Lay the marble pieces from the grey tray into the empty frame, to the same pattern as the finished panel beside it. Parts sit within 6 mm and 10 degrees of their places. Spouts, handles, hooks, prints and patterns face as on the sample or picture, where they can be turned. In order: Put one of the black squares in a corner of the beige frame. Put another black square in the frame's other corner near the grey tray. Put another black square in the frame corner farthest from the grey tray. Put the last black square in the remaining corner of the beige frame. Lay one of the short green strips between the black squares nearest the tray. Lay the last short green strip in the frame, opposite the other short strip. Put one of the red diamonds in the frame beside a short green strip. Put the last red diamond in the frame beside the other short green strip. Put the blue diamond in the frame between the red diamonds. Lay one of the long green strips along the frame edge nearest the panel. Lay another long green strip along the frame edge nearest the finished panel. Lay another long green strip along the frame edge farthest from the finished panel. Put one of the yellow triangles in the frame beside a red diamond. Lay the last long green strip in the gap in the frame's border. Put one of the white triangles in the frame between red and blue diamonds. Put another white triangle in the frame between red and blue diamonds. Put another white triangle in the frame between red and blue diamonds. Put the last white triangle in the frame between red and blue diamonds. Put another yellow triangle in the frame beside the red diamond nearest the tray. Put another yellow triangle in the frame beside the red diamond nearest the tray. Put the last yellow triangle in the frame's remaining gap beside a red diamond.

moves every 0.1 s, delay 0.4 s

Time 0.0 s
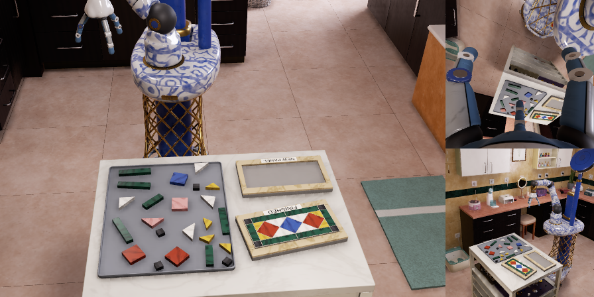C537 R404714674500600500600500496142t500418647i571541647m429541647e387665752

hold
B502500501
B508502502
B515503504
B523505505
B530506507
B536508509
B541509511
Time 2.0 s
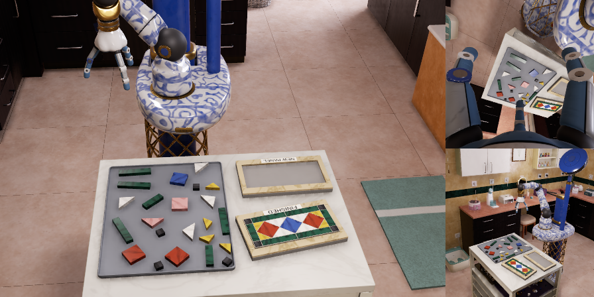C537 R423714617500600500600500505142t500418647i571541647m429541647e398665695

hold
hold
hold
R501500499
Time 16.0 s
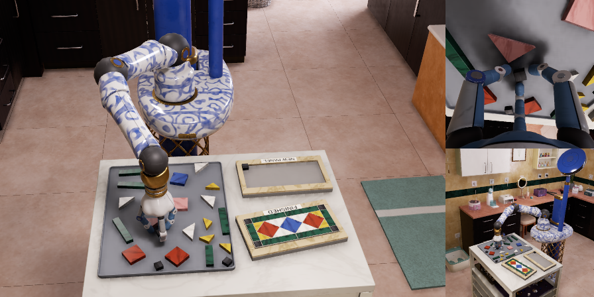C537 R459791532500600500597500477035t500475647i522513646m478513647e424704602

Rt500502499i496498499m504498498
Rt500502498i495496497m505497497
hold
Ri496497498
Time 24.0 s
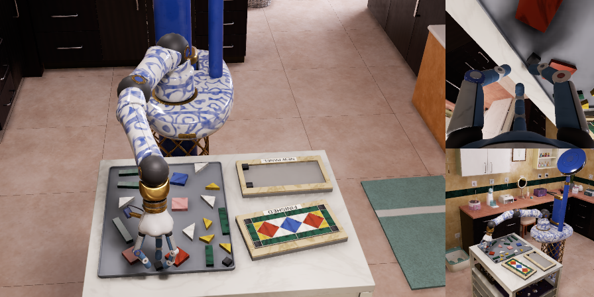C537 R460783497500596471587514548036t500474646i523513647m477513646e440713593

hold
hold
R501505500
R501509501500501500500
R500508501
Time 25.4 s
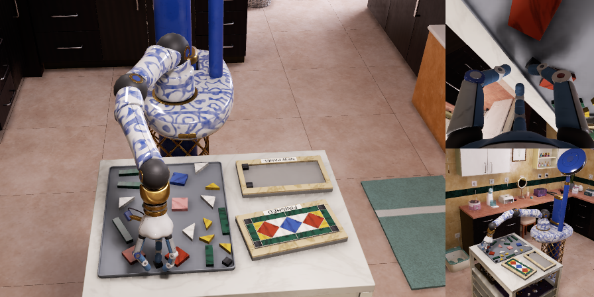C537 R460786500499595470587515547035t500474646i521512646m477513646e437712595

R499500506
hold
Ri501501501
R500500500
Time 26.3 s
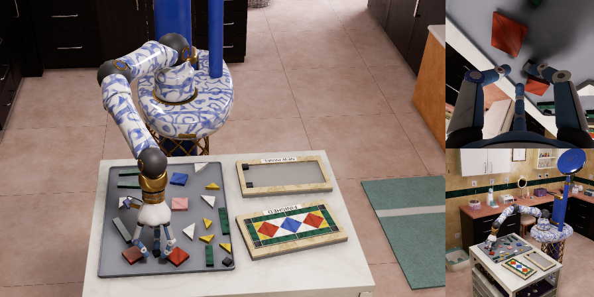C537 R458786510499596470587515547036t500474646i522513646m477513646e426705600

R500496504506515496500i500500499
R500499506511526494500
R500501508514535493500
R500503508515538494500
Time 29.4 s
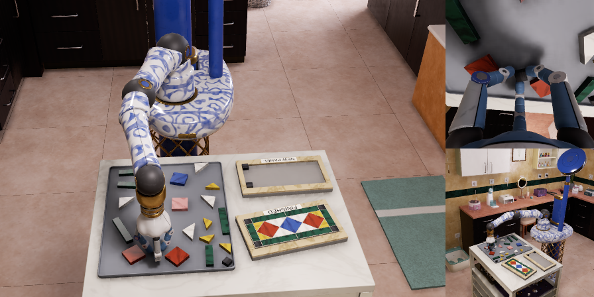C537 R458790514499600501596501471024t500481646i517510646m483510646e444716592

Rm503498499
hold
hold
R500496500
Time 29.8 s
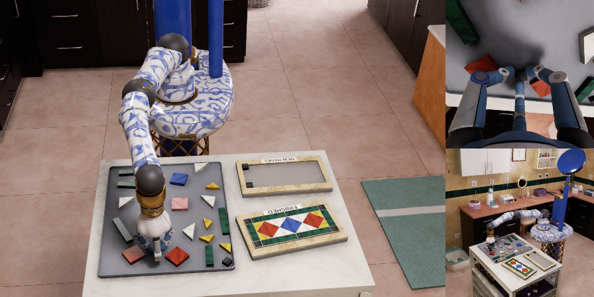C537 R458790514499600501596501471022t500481646i516510646m484509646e444716592

R500492500500501500500
R503488502500502500500
R506486505500503500500
R513487511500506500500
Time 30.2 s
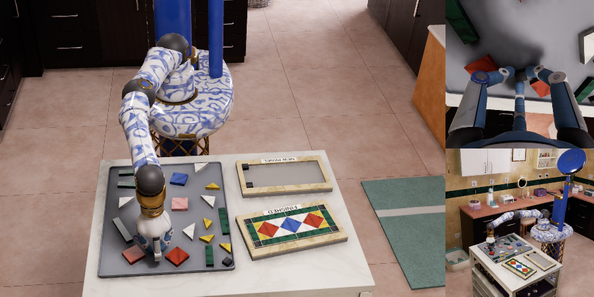C537 R458790514499600501596501471022t500481646i516510646m484509646e444716592

R521488517500509500500
R531491524500514500500
R538494530500518500500
R546497536501521499500
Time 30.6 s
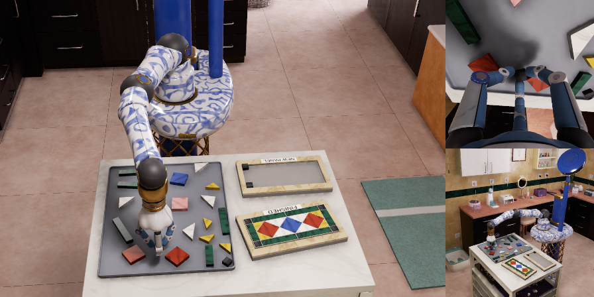C537 R459786515499600501594501467022t500481646i516510646m484509646e442712593

R551499541501523499500
R554500543501525499500e512474505
R554500543501525499500e517476504
R554500543501525499500
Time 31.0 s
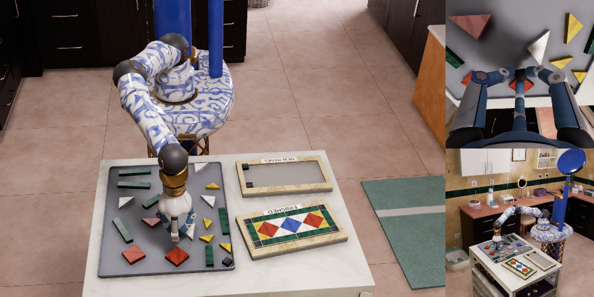C537 R473782526499600500585501447022t500481646i516510646m484509646e438703596

R554500542501525500500e521489500
R555500542501525499500e523493499
R554500542500525499500i497497498e525495498
R554500543500524500500e518515491
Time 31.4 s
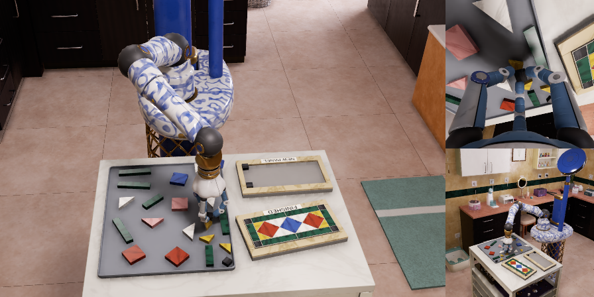C537 R495782544499600500561501421022t500481646i516510646m484509646e442692598

R553500543501523500500e507557479
R539500532501519499500e497582478
R518499514500512499500e496560488
Re499527496
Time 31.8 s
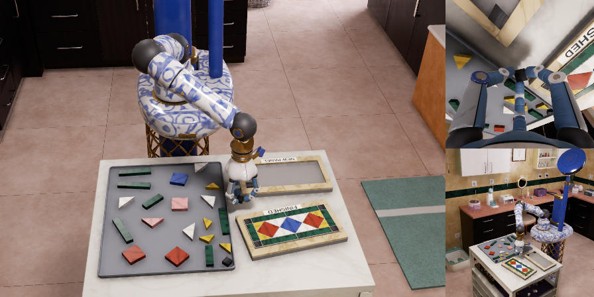C537 R518782561499600500529500404022t500481646i516510646m484509646e452688598

hold
hold
hold
hold
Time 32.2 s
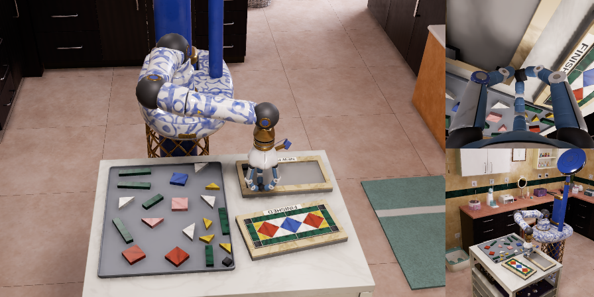C537 R532782573499600500507500400022t500481646i516509646m484509646e454712591

R500487500e501484502
R500474500499501499500e500467505
R500465501e501459508
R499464501500500500500e502463509
R500476501e502478506
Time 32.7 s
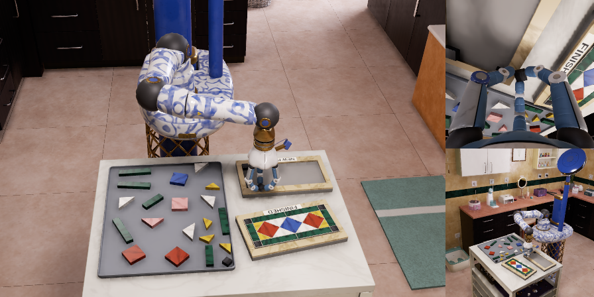C537 R532782572499600501507501400022t500481646i516509646m484509646e454713591

hold
hold
hold
R500499500
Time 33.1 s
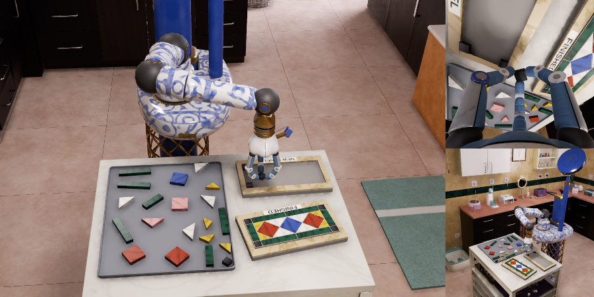C537 R532771572500600499506499400022t500481646i516509646m484509646e454699594

R499498499
R496494499500501500500
R492488498e494488505
R488480497500501500500e491481508
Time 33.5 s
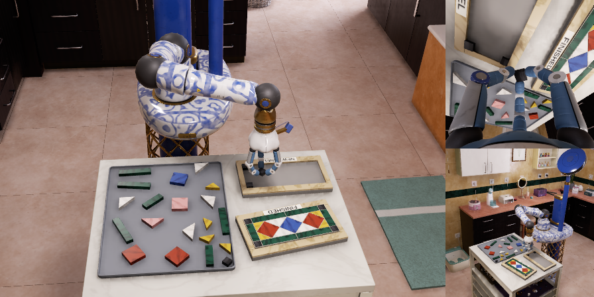C537 R532767573500600500506500400022t500481646i516509646m484509646e454697594

R484474496500502500500e489476511
R480469497500503500500t500504499m503497499e486472515
R477463499500504500500e485467519
R475458501500504501500e485463524
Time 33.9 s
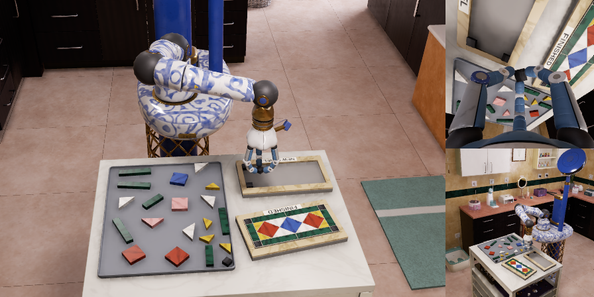C537 R530764572500600500505500400022t500481646i516509646m484509646e453695595

R473455504500504501500i497498499e487460529
R473453508501504500500e488458535
R474451513501505500500e491456541
R477450518501505501500e496456546
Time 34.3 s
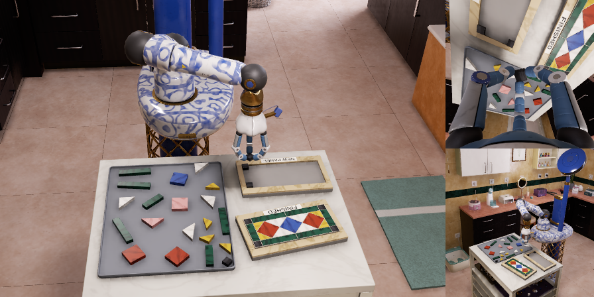C537 R521749571500600500500500400022t500482647i516509646m484509647e447683602

R480452522501505501500e502457550
R485455526501506501500e509460555
R491459529501506501500e517463557
R497464531501506501500e525468558
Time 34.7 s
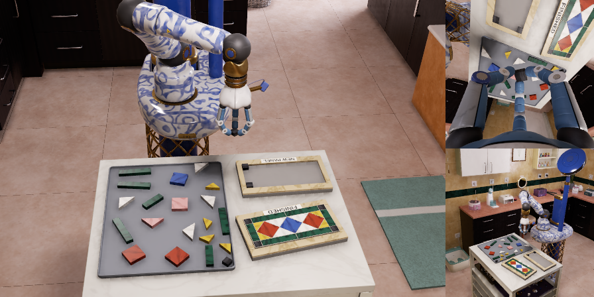C537 R510729575500600500494500400022t500482647i516510646m483509647e442665616

R504470531501506500500e533474558
R510478530501506500500e541481555
R516485527501506501500e548487550
R521493523501507501500e553494544
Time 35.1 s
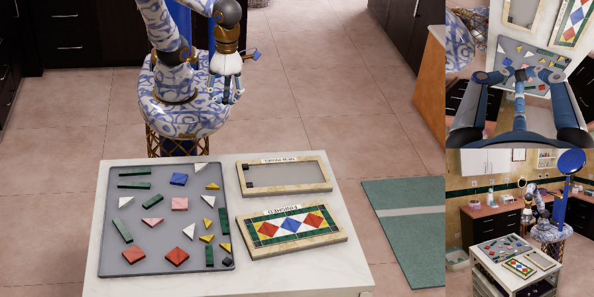C537 R504710586500600500485500401022t500482647i516510646m483509647e445648639

R525501518501507500500e557501538
R526510512501506500500e561509530
R527517506500506500500e562515523
R527522500500506500500e561520515
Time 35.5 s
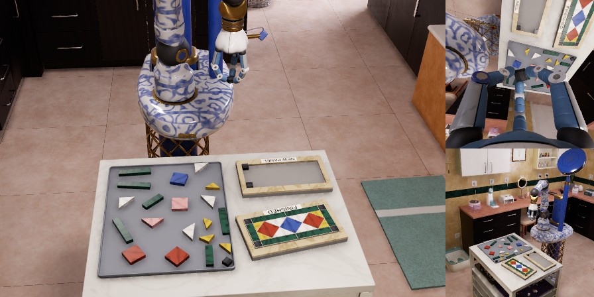C537 R509701598499600500476500403022t500482647i516510646m483509647e462639663

R524526494500506500500e558524507
R521530489500506499500e554528500
R518533486500505499500e549530495
R514534484500505499500i498498499m504498498e543531492
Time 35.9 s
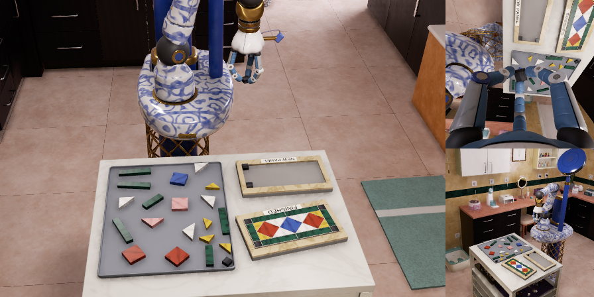C537 R520706602499600501467500406022t500482647i516510646m483509647e487642677

R510533483500505500500e537530489
R506531483499504500500e532529489
R503529484499503499500e526527489
R501526486499503499500e521524489
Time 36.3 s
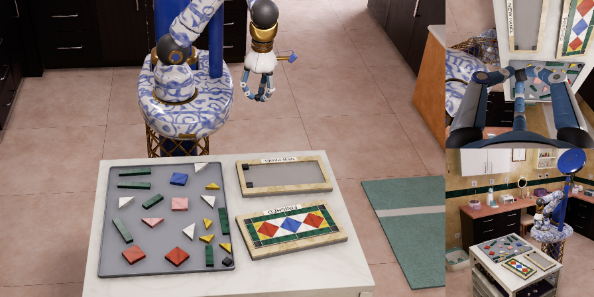C537 R529719597500600501460501409022t500482647i516510646m484509647e511653677

R500521488e516520490
R499516490500502500500e512516491
R499511493e507511494
R499506496499501500500e504505497
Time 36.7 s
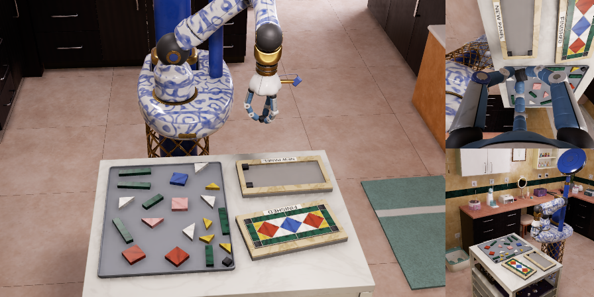C537 R532732590500600501454500411022t500482646i517510646m484510646e525666672

R500502499
hold
hold
hold
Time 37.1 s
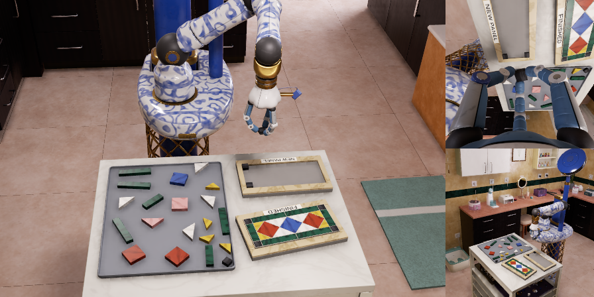C537 R532738587500600501452500412022t500482646i517510646m484510646e530673668

R504500502
R510502505500501500500
R517505508500502500500
R522509511500503500500
R527514513500503500500
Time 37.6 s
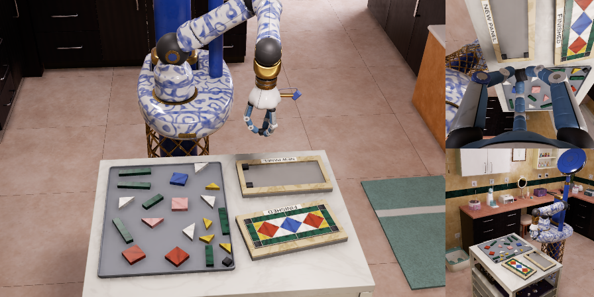C537 R532739586500600500452500412022t500482646i517510646m484510646e531674668

R530518515500503499500e509515511
R531521515500503499500e510517511
R531523515500503499500e510517510
R531526515500504500500
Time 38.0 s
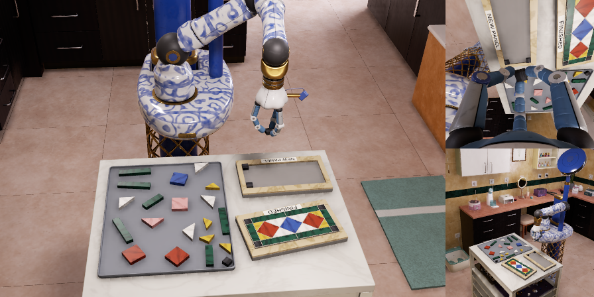C537 R537740589500600500450500413022t500482646i517510646m484510646e532675671

R531529515500504500500
R531531515500503499500
R531532515500503499500
R531534515500503499500e509523506
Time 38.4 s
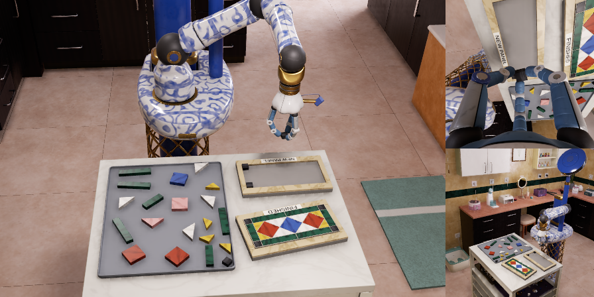C537 R551749596500600500446500416022t500482646i517510646m484510646e536682676

R530535514500503499500e509525505
R526532513500503499500e507521504
R521527511500503499500e506518501
R515519507
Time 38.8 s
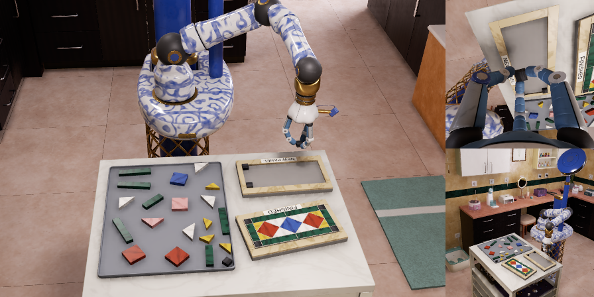C537 R565762602500600500442500419022t500482646i517510646m484510646e540690679

R509511504
R504505502
hold
hold
